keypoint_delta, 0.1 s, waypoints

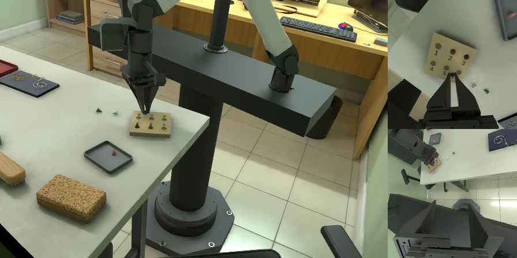R -150 324 1079, 12 79 -60, -77 46 44, 75. L -72 471 767, 0 100 -1, -87 -1 -50, 11. Camera 508, 6 56 83, 99 -11 0

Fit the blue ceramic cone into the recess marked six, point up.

R500500500 L499506501505501502497501498
